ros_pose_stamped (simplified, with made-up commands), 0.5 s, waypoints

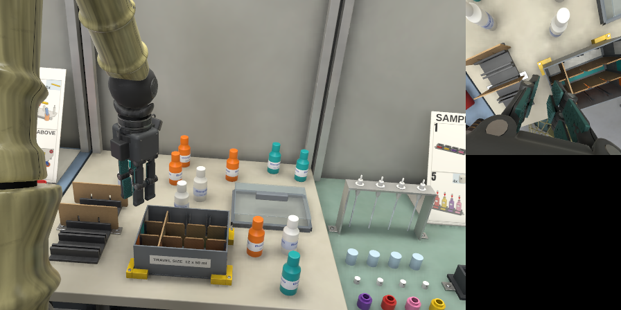R 584 -431 131, 0 0 -100, -87 -49 0, 26. Camera -192 -316 639, 81 -34 -47, -35 -93 7
pose: {position: {x: 0.5837, y: -0.4306, z: 0.1314}, orientation: {x: 0.863, y: -0.506, z: 0.003, w: 0.001}}
gripper: {position: 0.0260}

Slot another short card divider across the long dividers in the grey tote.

pose: {position: {x: 0.6128, y: -0.3895, z: 0.1320}, orientation: {x: 0.682, y: -0.732, z: 0.006, w: 0.002}}
